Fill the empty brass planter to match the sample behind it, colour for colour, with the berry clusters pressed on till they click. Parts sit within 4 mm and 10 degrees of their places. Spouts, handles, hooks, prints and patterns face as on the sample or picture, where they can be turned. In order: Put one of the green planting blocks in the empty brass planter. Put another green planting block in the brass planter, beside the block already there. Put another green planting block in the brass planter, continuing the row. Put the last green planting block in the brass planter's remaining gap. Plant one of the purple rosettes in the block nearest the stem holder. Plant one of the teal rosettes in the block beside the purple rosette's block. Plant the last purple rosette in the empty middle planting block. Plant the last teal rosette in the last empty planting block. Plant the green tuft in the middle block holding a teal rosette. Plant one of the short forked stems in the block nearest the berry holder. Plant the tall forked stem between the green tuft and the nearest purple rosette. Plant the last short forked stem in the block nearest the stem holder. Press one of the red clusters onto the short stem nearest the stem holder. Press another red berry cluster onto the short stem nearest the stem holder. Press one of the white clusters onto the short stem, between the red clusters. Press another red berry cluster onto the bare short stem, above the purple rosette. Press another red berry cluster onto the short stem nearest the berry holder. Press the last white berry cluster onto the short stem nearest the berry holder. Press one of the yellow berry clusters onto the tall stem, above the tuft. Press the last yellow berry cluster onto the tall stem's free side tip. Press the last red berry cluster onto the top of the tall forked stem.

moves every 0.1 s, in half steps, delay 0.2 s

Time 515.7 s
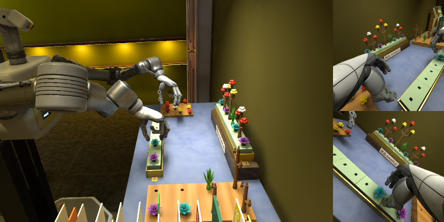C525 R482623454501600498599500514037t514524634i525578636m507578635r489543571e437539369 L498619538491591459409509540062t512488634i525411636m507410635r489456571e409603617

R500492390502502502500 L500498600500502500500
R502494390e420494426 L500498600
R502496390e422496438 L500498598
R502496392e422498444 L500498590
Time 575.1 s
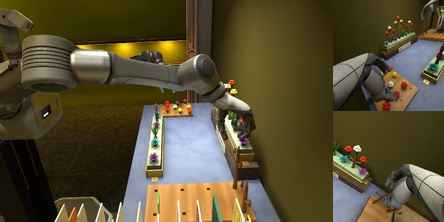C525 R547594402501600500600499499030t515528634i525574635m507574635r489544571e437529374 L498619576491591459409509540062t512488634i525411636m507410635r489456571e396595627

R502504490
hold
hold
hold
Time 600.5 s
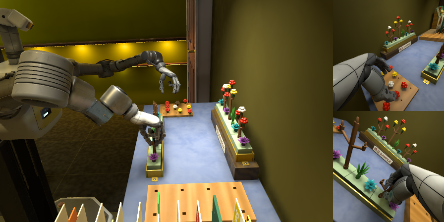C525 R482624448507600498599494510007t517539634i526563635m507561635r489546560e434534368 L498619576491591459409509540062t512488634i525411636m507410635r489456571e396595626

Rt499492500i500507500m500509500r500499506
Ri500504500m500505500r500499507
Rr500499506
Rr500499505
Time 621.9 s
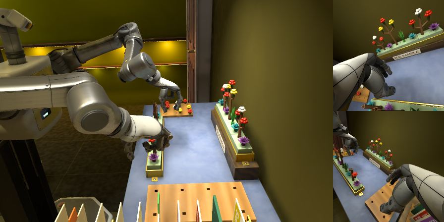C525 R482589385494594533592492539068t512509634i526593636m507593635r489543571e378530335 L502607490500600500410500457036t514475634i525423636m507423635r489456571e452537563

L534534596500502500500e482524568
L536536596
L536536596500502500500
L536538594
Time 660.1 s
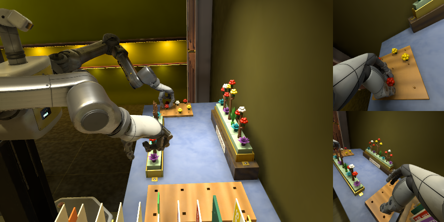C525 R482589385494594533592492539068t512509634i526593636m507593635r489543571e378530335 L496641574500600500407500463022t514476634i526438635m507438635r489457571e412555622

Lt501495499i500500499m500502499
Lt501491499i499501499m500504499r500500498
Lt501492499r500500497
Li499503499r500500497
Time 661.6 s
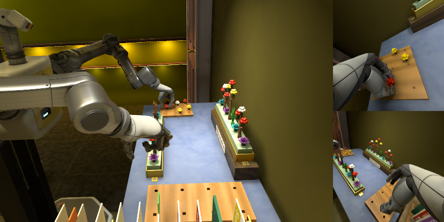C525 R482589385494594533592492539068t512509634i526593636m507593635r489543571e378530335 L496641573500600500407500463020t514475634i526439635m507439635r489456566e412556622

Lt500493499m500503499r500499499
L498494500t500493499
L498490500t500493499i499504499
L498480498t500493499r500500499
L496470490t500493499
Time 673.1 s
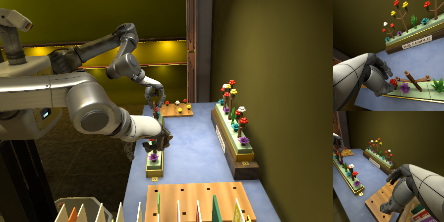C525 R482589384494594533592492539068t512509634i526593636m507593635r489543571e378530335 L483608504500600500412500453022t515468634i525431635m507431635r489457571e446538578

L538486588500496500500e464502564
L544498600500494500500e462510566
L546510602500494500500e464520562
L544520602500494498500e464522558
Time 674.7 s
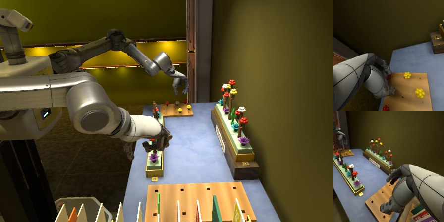C525 R481589385494594533592492539068t512509634i526593636m507593635r489543571e378530335 L517624578499600500419499442036t514475634i525423635m507423635r489457571e424549612

L516528536
L508516516
L502508506
L500502502500498498500
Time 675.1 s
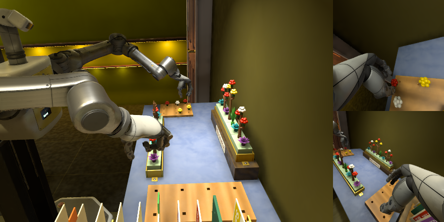C525 R482589385494594533592492539068t512509634i526593636m507593635r489543571e378530335 L523632591499600500420499440036t514475634i525423635m507423635r489457571e424555613

L498500500
hold
hold
hold
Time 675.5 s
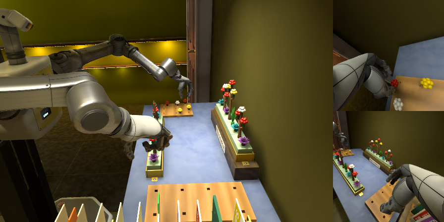C525 R482589385494594533592492539068t512509634i526593636m507593635r489543571e378530335 L524634592500600500421500439036t514475634i525423635m507423635r489457571e425556613

hold
hold
L498498498
Le506494494
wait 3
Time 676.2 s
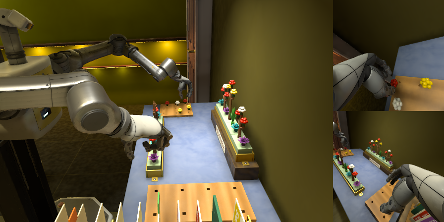C525 R482589385494594533592492539068t512509634i526593636m507593635r489543571e378530335 L524634591500600500421500439036t514475634i525423635m507423635r489457571e425555613

L498506500
L500516500500498500500
L500526500
L500530500500498500500
L498524500
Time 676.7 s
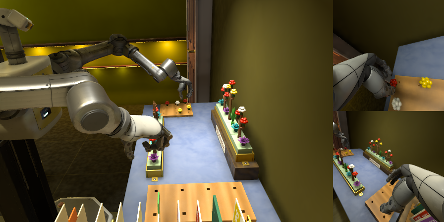C525 R482589385494594533592492539068t512509634i526593636m507593635r489543571e378530335 L524635591500600500421500439036t514475634i525423635m507423635r489457571e425556612

L498516500
hold
hold
hold
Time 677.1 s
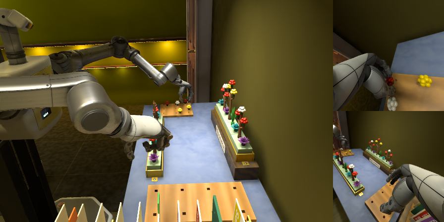C525 R482589385494594533592492539068t512509634i526593636m507593635r489543571e378530335 L524641591500600500421500438036t514475634i525423635m507423635r489457571e427559611

Lt501495500i500504500m500504500
Lt501494500i500505500m500505500
Lt501494500i500505500m500505500
Lt501495500i500505500m500505500
Lt501496500i500505500m500505500
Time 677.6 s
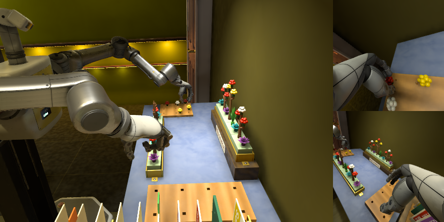C525 R482589385494594533592492539068t512509634i526593636m507593635r489543571e378530335 L524641591500600500421500438027t515470634i525428636m507427635r489457571e427559612

Lt500501500i500505500m500501500
Lt500499500i500501500m500501500
Lt501493498i500502499m500503499r500500499
Li500501499r500500497
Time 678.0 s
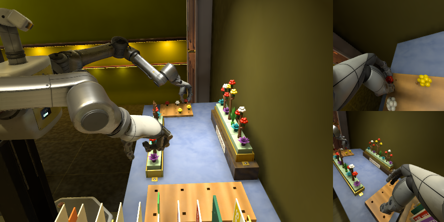C525 R482589385494594533592492539068t512509634i526593636m507593635r489543571e378530335 L524641591500600500421500438022t515469635i525432636m507430636r489457571e427559612

hold
Lt500495499i500503499r500500497
Lr500499498
Lr500499498
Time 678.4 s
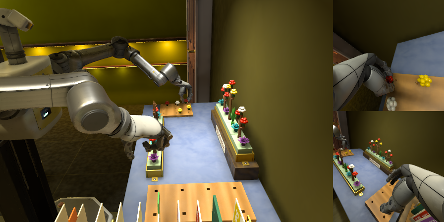C525 R482589385494594533592492539068t512509634i526593636m507593635r489543571e378530335 L524641591500600500421500438020t516467634i526432635m507431636r489457568e427559612

hold
hold
L498494500
L498488500
L496480498
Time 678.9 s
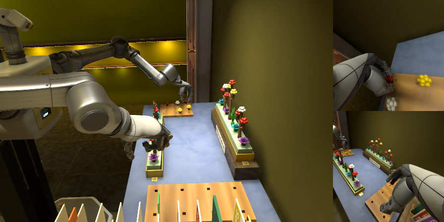C525 R482589385494594533592492539068t512509634i526593636m507593635r489543571e378530335 L524641591500600500421500438020t516468634i526432635m507431636r489456566e427559612

L490470490
L478458470500502500500
L466448448500504500500
L456442430500504500500e496466498
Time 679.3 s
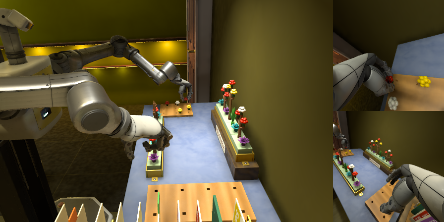C525 R482589385494594533592492539068t512509634i526593636m507593635r489543571e378530335 L523636589500600500421500438020t516467634i526432635m507431636r489456566e425556612

L452442420500506500500i499503500m500504499r500500499e500460492
L448444412500506502500t501494499e504470490
L446448412500506502500i499503499m500504498r500499499e508474486
L446452412500506502500r500499499
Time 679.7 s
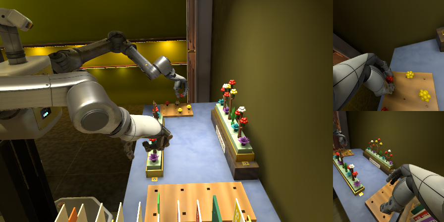C525 R481589385494594533592492539068t512509634i526593636m507593635r489543571e378530335 L514625574501600500419501441020t516468634i526432636m507431636r489456565e424549612

L444456410500506502500
L444456408500506502500
L444458406500506502500e526474468
L444464408500506502500e530472460
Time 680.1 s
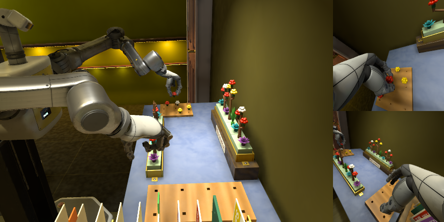C525 R482589385494594533592492539068t512509634i526593636m507593635r489543571e378530335 L503615556501600500417501445020t515468634i526433635m507431635r489455564e426544609

L442466406500506502500
L444472408500506502500
L448480412500506502500
L454494426
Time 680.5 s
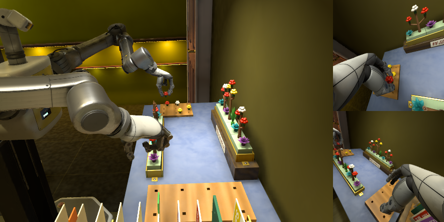C525 R482589385494594533592492539068t512509634i526593636m507593635r489543571e378530335 L491607536501600501415501448020t515468634i526433635m507431635r489455564e432538601

L464502444500502502500
L478510468500502502500e520498472
L490512486
L496510498
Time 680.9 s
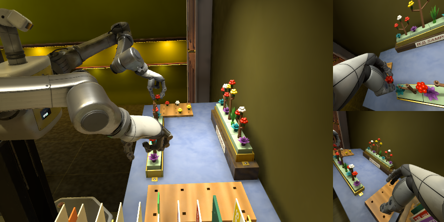C525 R482589384494594533592492539068t512509634i526593636m507593635r489543571e378530335 L483607522500600501413501450020t515468634i526433635m507431635r489455564e438537593

hold
hold
hold
L496500500
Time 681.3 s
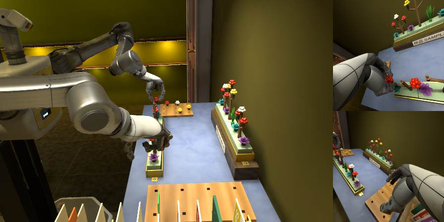C525 R482589385494594533592492539068t512509634i526593636m507593635r489543571e378530335 L483608521499600501413500451020t515468634i526433635m507431635r489455564e439538592

L496502500
L496504498
L496506498
L496508500
L496510502
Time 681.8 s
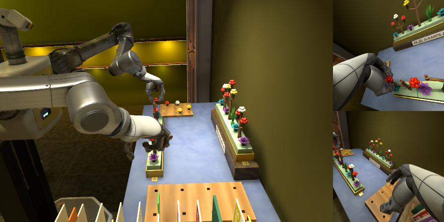C525 R482589385494594533592492539068t512509634i526593636m507593635r489543571e378530335 L482609520499600501413500451020t515468634i526433635m507431635r489455564e439538592

L498508502
L498508502
L498504504
hold
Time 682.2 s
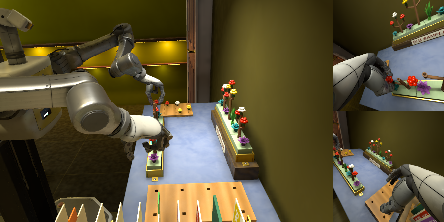C525 R482589385494594533592492539068t512509634i526593636m507593635r489543571e378530335 L482611520499600501413500451020t515468634i526433635m507431635r489455564e440540592

Lt502493498m500502500r500500499
hold
hold
Lt501494499
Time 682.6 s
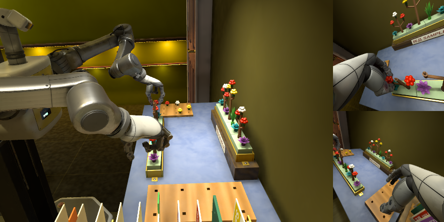C525 R482589385494594533592492539068t512509634i526593636m507593635r489543571e378530335 L482612520499600501413500451020t516467634i526432635m507431635r489455564e440540592

L498498502t501495499i500502500r500500501
L498496502
L498490502
L498486502i499503499r500501501
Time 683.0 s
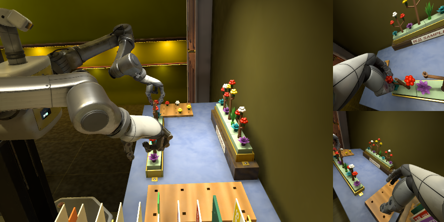C525 R482589385494594533592492539068t512509634i526593636m507593635r489543571e378530335 L482612520499600501413500451020t516467634i526432636m507431636r489455564e440540592

L498486500
L498488500
L500492502
hold
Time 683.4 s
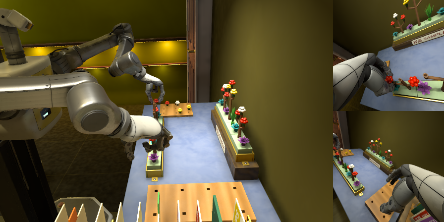C525 R482589385494594533592492539068t512509634i526593636m507593635r489543571e378530335 L482609520499600501413500451020t516467634i526432635m507431636r489456565e439538592

L498496502
hold
hold
hold
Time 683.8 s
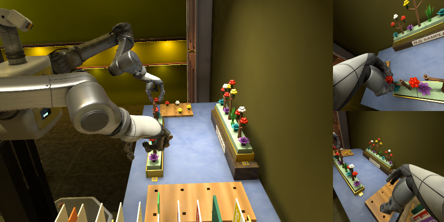C525 R482589385494594533592492539068t512509634i526593636m507593635r489543571e378530335 L482609520499600501413500451020t516467634i525432635m507431636r489456565e439538592

L498500502
hold
L498502504
hold
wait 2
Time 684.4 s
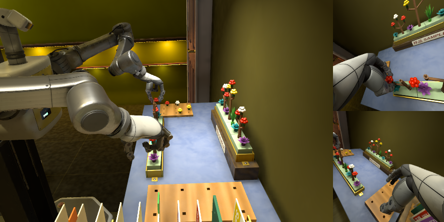C525 R482589385494594533592492539068t512509634i526593636m507593635r489543571e378530335 L482609520499600501413500451020t516467634i525432635m507431636r489456565e439538592

hold
L498500502
L498504504
L496506504
L496506504
L498506502
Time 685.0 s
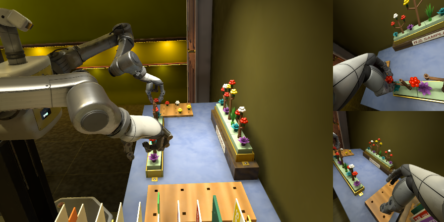C525 R482589384494594533592492539068t512509634i526593636m507593635r489543571e378530335 L482610520499600501413500451020t516467634i525432635m507431636r489456565e439539592

L498506502
L498506502
hold
hold
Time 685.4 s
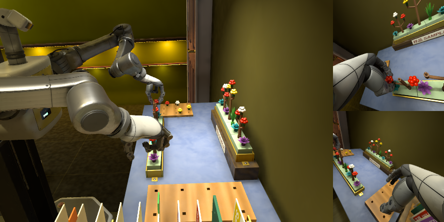C525 R482589385494594533592492539068t512509634i526593636m507593635r489543571e378530335 L482611521499600501413500451020t516467634i525432635m507431636r489456565e439540592

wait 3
L498498502
L498496502
hold
L498498502
hold
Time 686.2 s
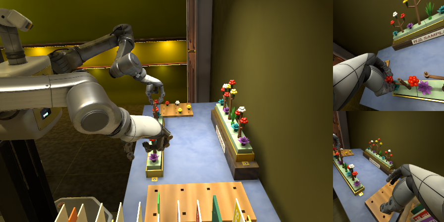C525 R482589385494594533592492539068t512509634i526593636m507593635r489543571e378530335 L482611521499600501413500451020t516467634i525432635m507431636r489456565e439540592

L498500502t502493498m500504498r500500501
L498504504t502486496i499506498m500507497
L496506504t502487496r500500499
L496504504t501496500i500502500m500502500r500500499
Lt500501500i500499500m500499500
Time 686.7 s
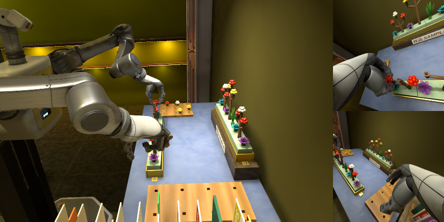C525 R482589384494594533592492539068t512509634i526593636m507593635r489543571e378530335 L482612521499600501413500451019t516467634i525433635m507431635r489456566e439540592

Lt500501500i500499500m500499500
Lt500501500i500499500m500499500
Lt500501500i500498500m500499500
Lt500503500i500497500m500497500
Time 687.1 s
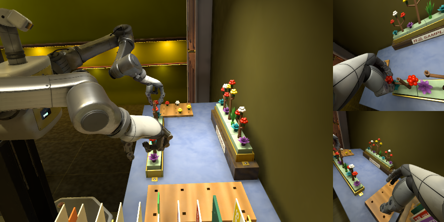C525 R482589385494594533592492539068t512509634i526593636m507593635r489543571e378530335 L482612521499600501413500451022t515469634i526431635m507430636r489456565e439541593

hold
Lt500501500i500498500r500500503
Lr500501505
L500496502t500499500i500501500m500502500r500501505
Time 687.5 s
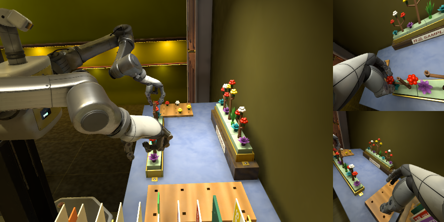C525 R482589385494594533592492539068t512509634i526593636m507593635r489543571e378530335 L482612521499600501413500451028t515471634i526428635m507427636r489456565e439541593

L502488504498500500500i500501500
L502478506r500500502
L500482506498500498500
hold
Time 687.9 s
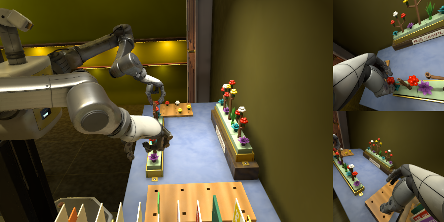C525 R482589385494594533592492539068t512509634i526593636m507593635r489543571e378530335 L483610521499600500413499451026t515470634i526429635m507429636r489457571e438540593

hold
Lt500498500i500502500m500502500
Lt501495500i500505500m500505500
Lt501492498i499504499m500504498r500500499
Lt500499500i500501500m500502500r499500500
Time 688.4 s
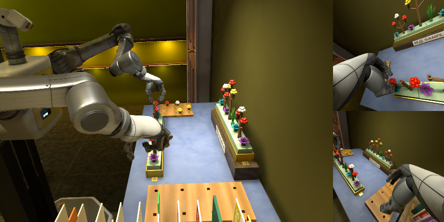C525 R482589384494594533592492539068t512509634i526593636m507593635r489543571e378530335 L483610522500600500413500451023t515469634i526430635m507430636r489457571e438539594

Lt500499500i500501500m500501500r500500501
Lt500492498i500505499m500505499r500500498
Lt500501500i500501500m499500500r501500500
Lt499503501m500498501
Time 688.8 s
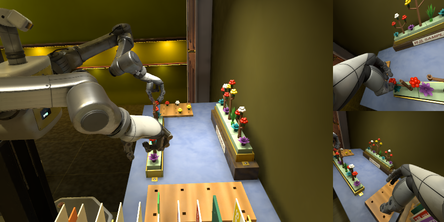C525 R482589385494594533592492539068t512509634i526593636m507593635r489543571e378530335 L483610522500600500413500451017t516465634i525433635m507433635r489457571e438539594

Lr500500501
hold
Lt500499500i500501500m500502500
Lt501495500i500504500m500506500
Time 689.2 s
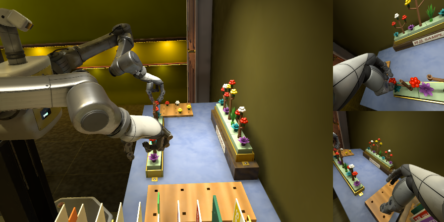C525 R482589385494594533592492539068t512509634i526593636m507593635r489543571e378530335 L483610522500600500413500451017t516466634i525434635m507433636r489457571e438539594

Lt501495500i500505500
Lt501495500i500505500m500506499
Lt501496500i500505500m500506499
Lt500501500i500501500m500506500
Lt500496499i500501499m500502499
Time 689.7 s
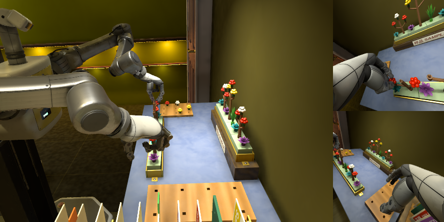C525 R482589385494594533592492539068t512509634i526593636m507593635r489543571e378530335 L483609522500600500413500451007t516462635i526439636m507439636r489457571e438539594

Lt501492498i499502499r500499497
Lt501493498m500501498r500500497
L498502502500504500500i499503500m499505498r500500497
L498506504500506500500t501494498m499504498r500500497
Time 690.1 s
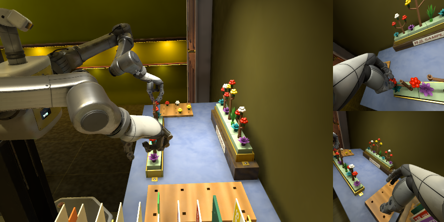C525 R482589385494594533592492539068t512509634i526593636m507593635r489543571e378530335 L483609522500600500413500451005t517461635i525440635m507439636r489456569e438539594

L498510508
L498514508498502500500e498504504
L498520506m500503499r500499498
L498524504
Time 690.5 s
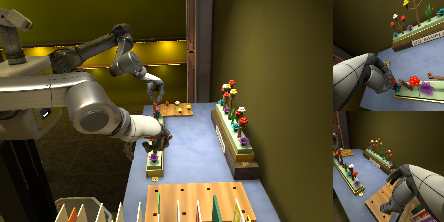C525 R481589385494594533592492539068t512509634i526593636m507593635r489543571e378530335 L483610522500600500412500453004t517461634i525441636m506440635r489456566e437540595

L498528502500500502500
L498528500
L498528498
hold
